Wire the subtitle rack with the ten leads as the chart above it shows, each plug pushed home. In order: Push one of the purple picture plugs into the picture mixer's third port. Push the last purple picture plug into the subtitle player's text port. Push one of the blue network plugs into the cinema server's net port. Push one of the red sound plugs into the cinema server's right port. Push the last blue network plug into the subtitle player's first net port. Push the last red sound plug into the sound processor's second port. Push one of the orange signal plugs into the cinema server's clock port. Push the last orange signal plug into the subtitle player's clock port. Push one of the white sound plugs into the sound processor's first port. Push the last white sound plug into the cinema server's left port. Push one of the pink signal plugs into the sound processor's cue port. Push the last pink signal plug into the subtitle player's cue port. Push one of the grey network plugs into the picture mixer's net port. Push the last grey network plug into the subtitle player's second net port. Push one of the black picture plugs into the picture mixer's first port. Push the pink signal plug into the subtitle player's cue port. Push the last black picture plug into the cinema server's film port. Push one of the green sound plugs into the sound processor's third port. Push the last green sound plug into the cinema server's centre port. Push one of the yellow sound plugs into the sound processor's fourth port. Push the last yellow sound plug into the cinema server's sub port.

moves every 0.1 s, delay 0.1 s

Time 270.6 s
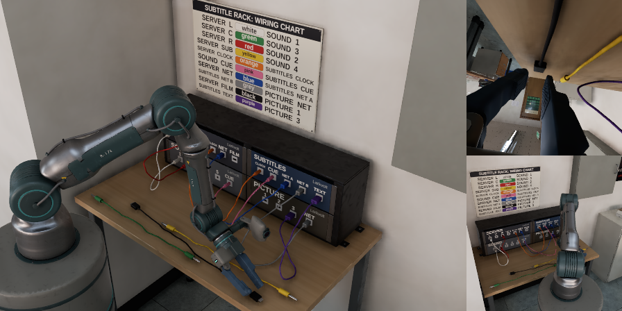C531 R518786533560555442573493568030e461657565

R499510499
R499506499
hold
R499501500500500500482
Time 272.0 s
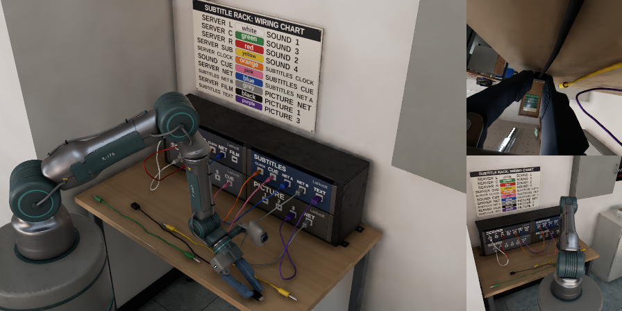C531 R518787533566554447566492574020e461658564

R490470510501480500500
R487469515500479500500
R485472518500480500500
R483476521500480499500
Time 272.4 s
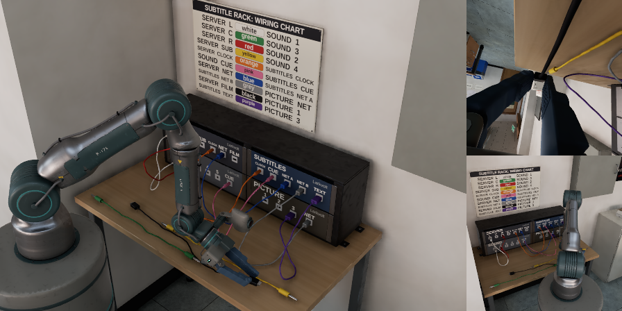C531 R514776539578554468543492590020e457645559

R482477522501479499500
R481479523501479500500
R481480524501479500500
R481482526500479500500
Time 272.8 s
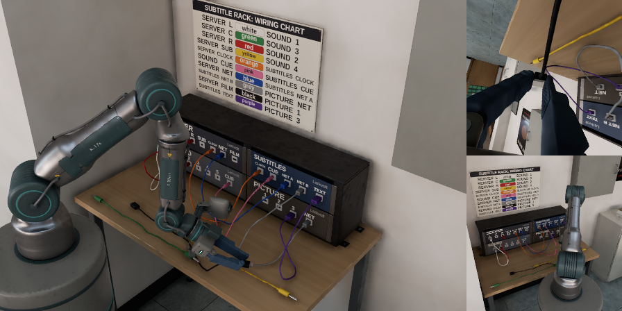C531 R507767549584554492515491598020e452637554

R480483527500479500500
R480484527501479500500
R480485528501479500500
R481487529501479500500
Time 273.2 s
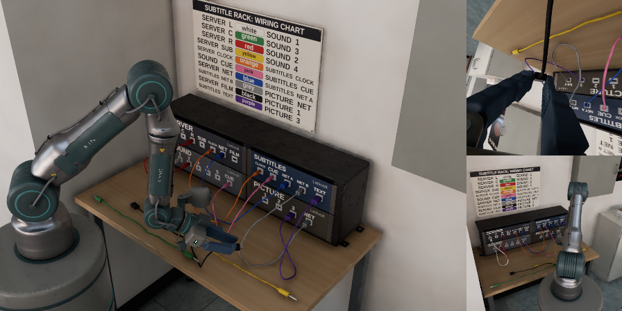C531 R499761560582554517487490599020e448631550

R481488530500478500500
R482489530501478500500
R483490531501479500500
R484491533501479500500
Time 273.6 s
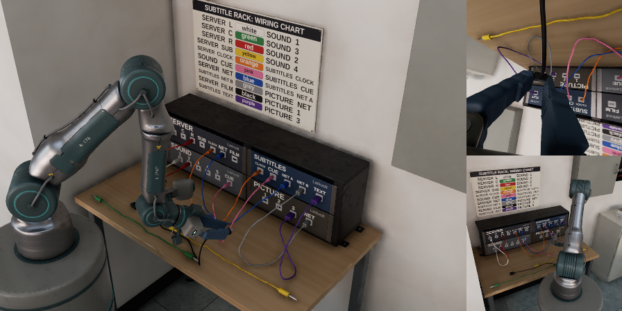C531 R492757573574554540459489590020e445627547

R486493535500479500500
R490496536500478501500
R494498536500479501500
R501502534500480501500
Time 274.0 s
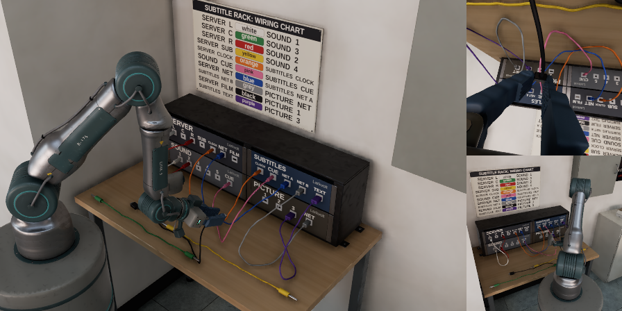C531 R487755587559554560435488575020e443625548

R508505532501483500500
R519511531501489500500
R527516533
R531520535
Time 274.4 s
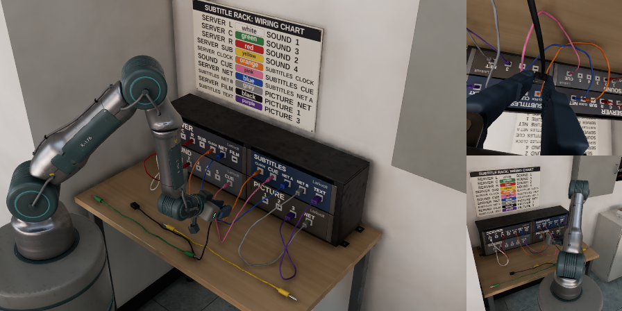C531 R494760600548554569423487563020e448631552

R533522536
R534523535
R535523535
R535522536
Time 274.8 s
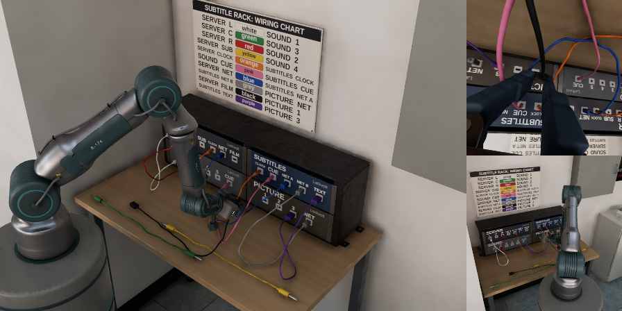C531 R508770615547554569423487563020e453642562

R533520535
R527515530
R520509522
R511504512
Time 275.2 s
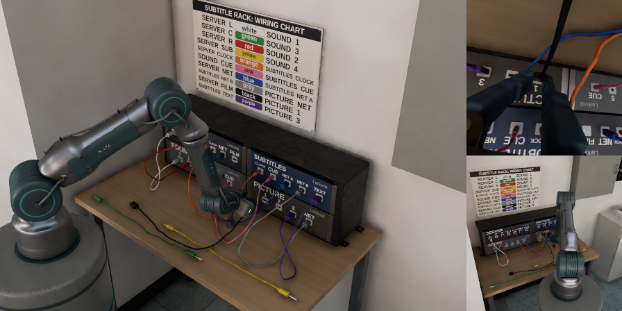C531 R519777627548554569423487563020e457652570

R504500504
hold
hold
hold
hold
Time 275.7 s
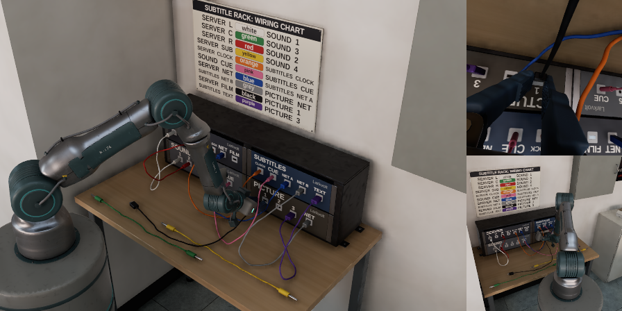C531 R520778628548554569423488563020e457653570

hold
R499498501
R500498503499500499500
R502498504
R503498504
R503498504
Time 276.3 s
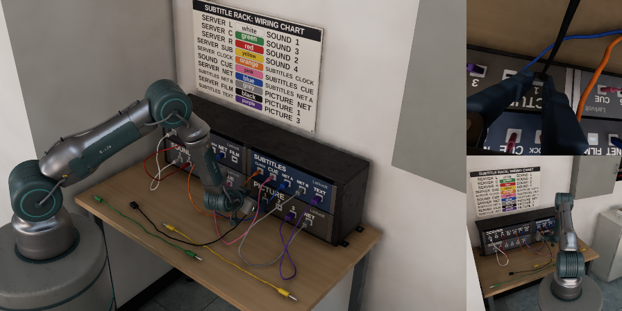C531 R521778629549555568423489563020e456653571

R502498504
R502498505
R502498504
hold
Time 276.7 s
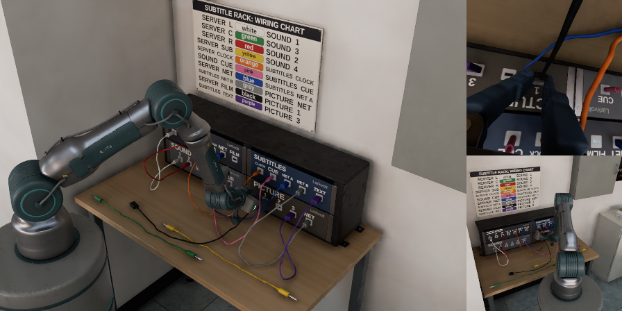C531 R522778631549555568424489564020e456654572

hold
hold
R502498503
R503498505
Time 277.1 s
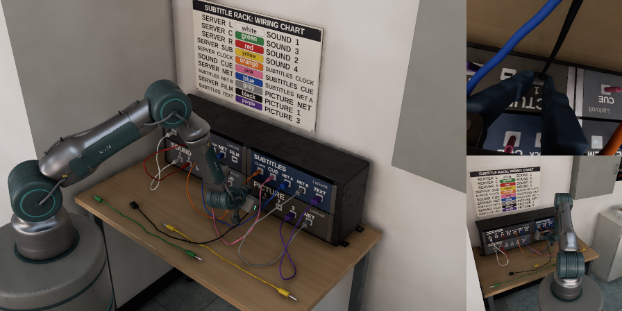C531 R522778631548555568424489564020e456654572

R505498507
R505497508
R506497508
hold
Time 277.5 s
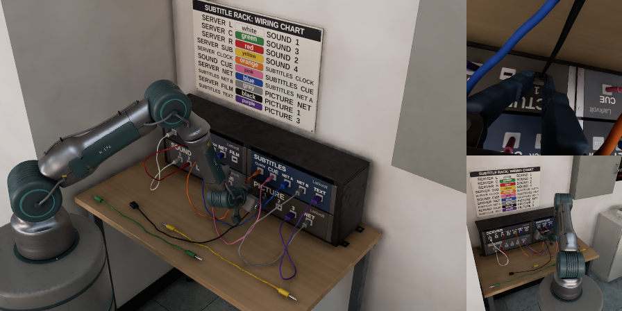C531 R523777632549555568424489564020e456654573

hold
R503497505
hold
R503497505501499498510
R500498503501499498506
R498498501501500499510
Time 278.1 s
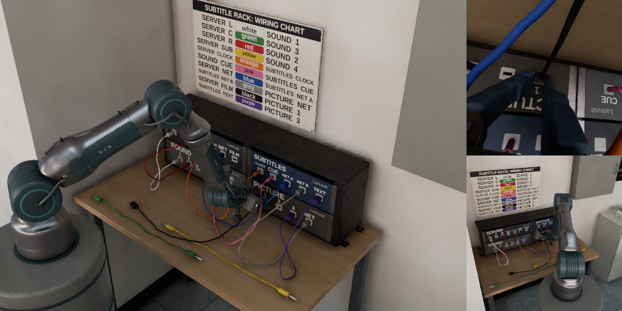C531 R523777632548555568423489563022e456655573

hold
R495497496
R489494490
R481490481
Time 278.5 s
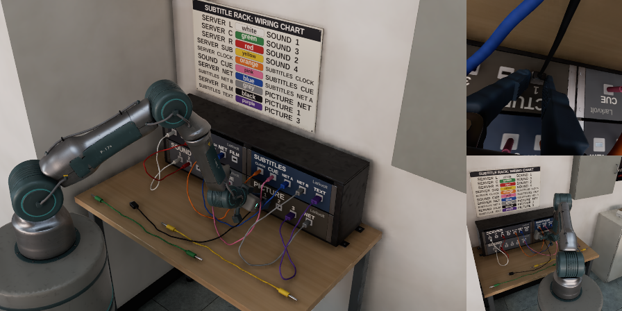C531 R523777632549555568423489563026e456653572

R472486470
R466484461498499501500
R463484456493499505500
R462484455488498510500
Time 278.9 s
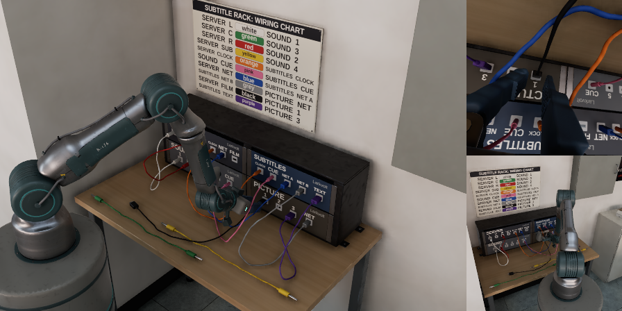C531 R511772619548556567423490563030e452642565

R461483456485498513500
R461481458485497513500
R456481472489492508500
R450483489495486503500
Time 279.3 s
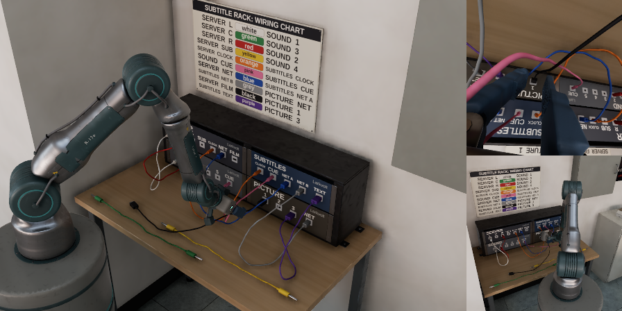C531 R496765603535574557423489562030e441625556

R444489504499483501500
R443492514501481499500
R444499524500479499500
R445502527500479500500
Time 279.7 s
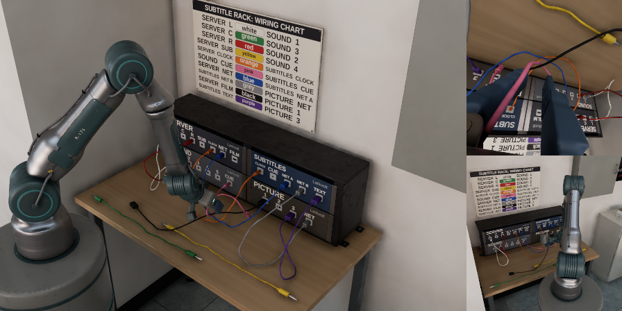C531 R475761605521576562410490542030e435621558

R445502527501479500500
R445502527501479500500
R445503528501479500500
R445505528501479500500
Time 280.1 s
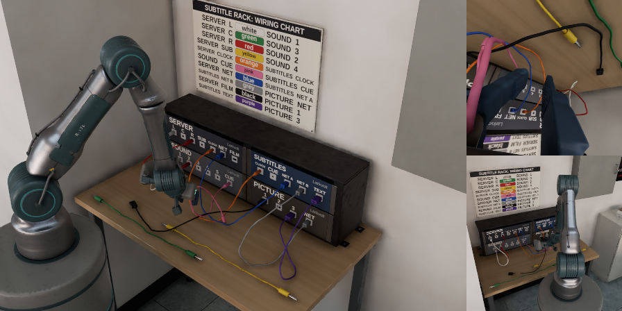C531 R453762617503575566402491515030e432621566

R446505527501479500500
R446506527501478500500
R446507528501478500500
R447508528501479500500
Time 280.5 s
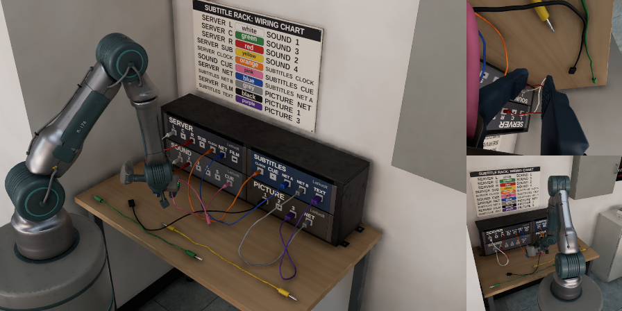C531 R432765627484575564401491486030e428623578

R448511527501479500500
R449514525501479500500
R460518519501482501500
R474519512501485501500
